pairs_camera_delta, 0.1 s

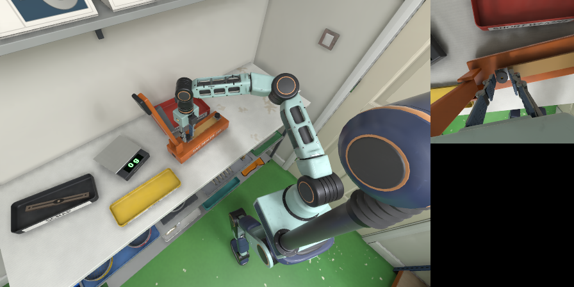R -133 -40 948, -8 56 82, 67 -58 46, 37. Base. Camera 873, 6 -56 -82

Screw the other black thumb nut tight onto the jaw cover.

position x=+0 y=+0 z=+0 rotation rx=-0.7 ry=+6.4 rz=+9.3 grip=-19 | base forward=+0 left=+0 turn_left=+0.0
